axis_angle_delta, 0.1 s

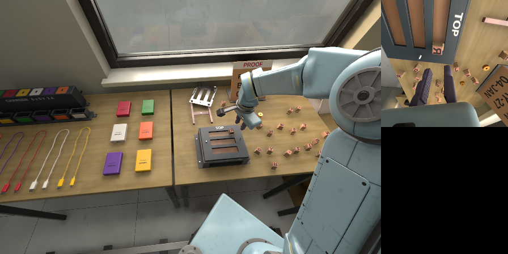R 416 311 117, 1 0 -100, 44 90 0, 25. Base. Camera -4 229 628, 45 35 -82, 62 -78 0

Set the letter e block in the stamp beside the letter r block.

position: 2.3 -1.5 -0.1; rotation: 0.00 0.00 1.00 20.5
base: 0.0 0.0 0.0
